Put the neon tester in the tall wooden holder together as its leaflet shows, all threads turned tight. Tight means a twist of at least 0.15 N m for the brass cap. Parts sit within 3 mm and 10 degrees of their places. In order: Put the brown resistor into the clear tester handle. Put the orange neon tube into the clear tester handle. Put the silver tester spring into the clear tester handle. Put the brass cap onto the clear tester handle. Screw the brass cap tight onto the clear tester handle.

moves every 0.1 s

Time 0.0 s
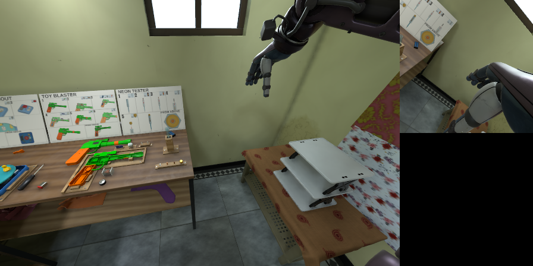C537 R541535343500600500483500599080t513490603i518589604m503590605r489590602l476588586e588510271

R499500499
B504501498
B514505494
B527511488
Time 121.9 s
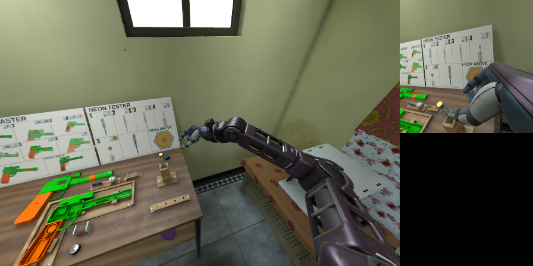C537 R484585341422557476470500596018t513518605i513561606m505536562r492534555l482533550e581581297

hold
hold
hold
hold
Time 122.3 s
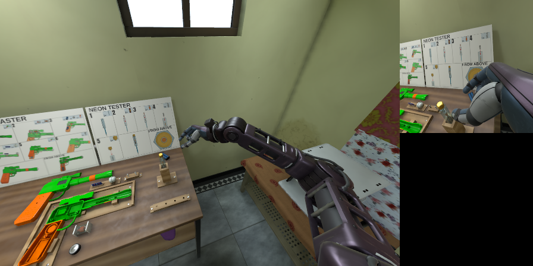C537 R484585341422557476470500596018t513518605i513561606m505536562r492534555l482533550e581581297

done
